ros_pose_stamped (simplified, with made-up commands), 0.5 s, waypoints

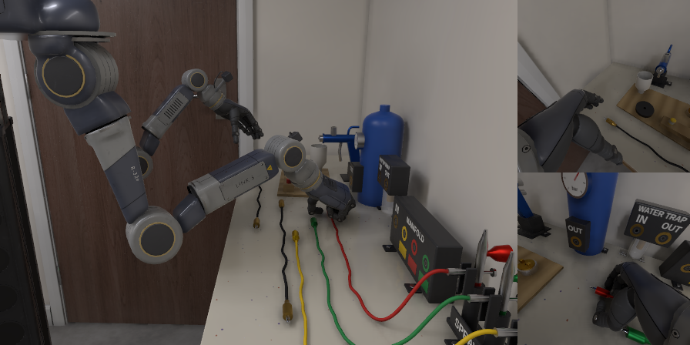R 596 -196 798, 19 39 -90, 90 -43 0, 17, tips 17 25 106, 17 69 108, 6 44 75, -10 40 66, -21 39 60. L 550 200 917, 22 -42 -88, -88 -47 0, 96, tips 15 12 123, 21 -106 124, 4 -106 125, -13 -107 122, -28 -104 102. Base. Camera 79 -946 1179, 39 87 -29, 91 -41 0
right_pose: {position: {x: 0.5964, y: -0.1964, z: 0.7982}, orientation: {x: -0.824, y: -0.522, z: -0.189, w: 0.117}}
right_gripper: {position: 0.0166}
right_thumb: {thumb_x: 0.0172, thumb_y: 0.0247, thumb_z: 0.1062}
right_index: {index_x: 0.0171, index_y: 0.0690, index_z: 0.1077}
right_middle: {middle_x: 0.0065, middle_y: 0.0435, middle_z: 0.0746}
right_ring: {ring_x: -0.0098, ring_y: 0.0398, ring_z: 0.0663}
right_little: {little_x: -0.0211, little_y: 0.0392, little_z: 0.0595}
left_pose: {position: {x: 0.5503, y: 0.2000, z: 0.9175}, orientation: {x: 0.831, y: -0.500, z: 0.209, w: 0.127}}
left_gripper: {position: 0.0960}
left_thumb: {thumb_x: 0.0150, thumb_y: 0.0120, thumb_z: 0.1231}
left_index: {index_x: 0.0211, index_y: -0.1056, index_z: 0.1242}
left_middle: {middle_x: 0.0040, middle_y: -0.1062, middle_z: 0.1253}
left_ring: {ring_x: -0.0126, ring_y: -0.1069, ring_z: 0.1215}
left_little: {little_x: -0.0282, little_y: -0.1044, little_z: 0.1022}
base: {forward: 0.0000, left: 0.0000, turn_left: 0.000}

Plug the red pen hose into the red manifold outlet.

right_pose: {position: {x: 0.5960, y: -0.1971, z: 0.7951}, orientation: {x: -0.824, y: -0.521, z: -0.190, w: 0.117}}
right_gripper: {position: 0.0149}
right_thumb: {thumb_x: 0.0173, thumb_y: 0.0271, thumb_z: 0.1061}
right_index: {index_x: 0.0171, index_y: 0.0665, index_z: 0.1077}
right_middle: {middle_x: 0.0065, middle_y: 0.0435, middle_z: 0.0749}
right_ring: {ring_x: -0.0106, ring_y: 0.0399, ring_z: 0.0659}
right_little: {little_x: -0.0209, little_y: 0.0387, little_z: 0.0592}
left_pose: {position: {x: 0.5502, y: 0.1999, z: 0.9176}, orientation: {x: 0.831, y: -0.500, z: 0.209, w: 0.128}}
